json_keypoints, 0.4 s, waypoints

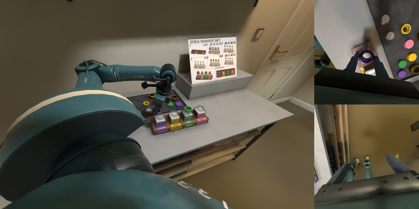R 516 -220 280, 0 0 -100, 0 -100 0, 110. L 319 393 139, -12 17 -98, 82 57 0, 42. Base. Head 54 40. Camera 80 69 512, 45 62 -64, 81 -59 0
{"right": {"points": [516.1, -219.5, 400.0, 516.1, -154.5, 280.0, 516.2, -284.5, 280.0]}, "left": {"points": [333.8, 372.2, 256.5, 344.9, 411.0, 139.2, 293.8, 375.2, 139.2]}, "base": [0.0, 0.0, 0.000], "head": [0.937, 0.697]}

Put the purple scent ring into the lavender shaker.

{"right": {"points": [516.1, -219.6, 400.0, 516.1, -154.6, 280.0, 516.1, -284.6, 280.0]}, "left": {"points": [344.4, 360.7, 244.7, 349.9, 396.4, 127.2, 306.9, 366.3, 127.8]}, "head": [0.934, 0.697]}
